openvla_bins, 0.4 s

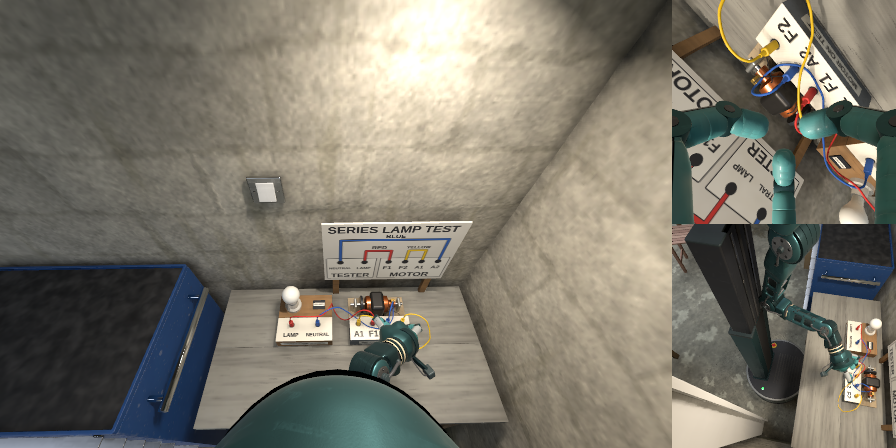R 164 304 738, 14 15 98, -93 35 8, 28, tips 0 -22 137, 19 11 137, -19 11 137. Base. Camera 955, 0 -67 -74

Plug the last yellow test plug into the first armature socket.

done
